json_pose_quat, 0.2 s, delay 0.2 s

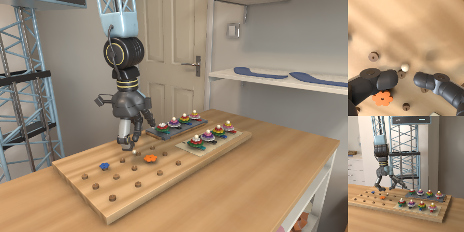R 575 -168 58, -1 6 -100, -13 99 7, 21, tips 0 -23 158, 30 125 157, 0 21 160, -30 125 157. Camera 895 -757 373, -28 90 -32, 95 30 -1
{"arm": {"position": [0.575, -0.168, 0.058], "rotation": [0.003, 0.064, -0.997, -0.033], "gripper": 0.021, "thumb": [0.000, -0.023, 0.158], "index": [0.030, 0.125, 0.157], "middle": [0.000, 0.021, 0.160], "ring": [-0.030, 0.125, 0.157]}}

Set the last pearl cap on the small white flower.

{"arm": {"position": [0.576, -0.167, 0.052], "rotation": [0.003, 0.060, -0.998, -0.032], "thumb": [0.000, -0.023, 0.159], "middle": [0.000, 0.020, 0.160]}}
